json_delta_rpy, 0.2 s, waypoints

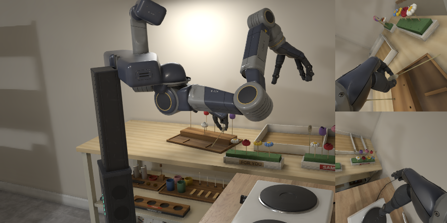R 486 -293 495, 1 1 -100, 100 -8 1, 96, tips 15 -12 123, 21 106 124, 4 106 125, -13 107 122, -28 104 102. L 565 431 101, 26 10 -96, -63 77 -9, 3, tips 15 -35 124, 15 -62 125, 7 -45 63, -10 -42 56, -22 -41 51. Base. Camera -287 -1393 743, 27 93 -25, 95 -30 -7

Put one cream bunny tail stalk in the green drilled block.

{"right": {"position": {"x": -0.3, "y": -0.9, "z": 0.0}, "rotation": {"roll": 0.0, "pitch": -0.1, "yaw": 0.0}}, "left": {"position": {"x": 3.6, "y": -22.1, "z": 30.0}, "rotation": {"roll": 2.8, "pitch": -8.9, "yaw": -1.7}, "grip": 0.00, "thumb": {"thumb_x": 0.9, "thumb_y": -11.0, "thumb_z": -4.0}, "index": {"index_x": 2.0, "index_y": 10.0, "index_z": -3.0}, "middle": {"middle_x": -0.1, "middle_y": 0.5, "middle_z": 0.6}, "ring": {"ring_x": 0.0, "ring_y": 0.9, "ring_z": 0.9}, "little": {"little_x": 0.8, "little_y": 0.9, "little_z": 0.7}}, "base": {"forward": -0.2, "left": 0.0, "turn_left": 0.0}}
